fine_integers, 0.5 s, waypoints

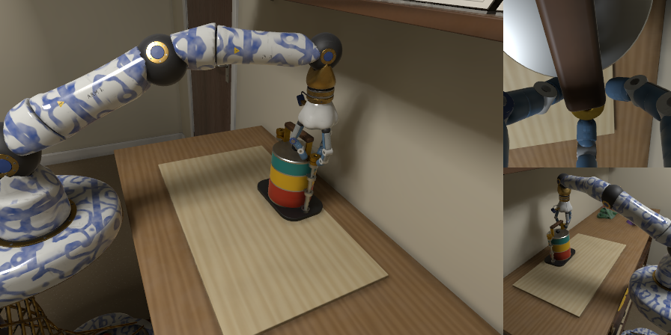R 694 -123 205, 10 -2 -100, 79 -61 9, 36, tips 0 -25 146, 22 13 147, -23 13 146. Base. Camera 242 -639 589, 39 74 -54, 90 -44 5
69422,-12342,20486,27591,13656,1197,3551,0,-2541,14625,2200,1327,14674,-2287,1271,14631,0,0,0

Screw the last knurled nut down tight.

69400,-12367,20453,23007,20791,1378,3619,0,-2616,14707,2132,1324,14605,-2306,1212,14617,1,13,8
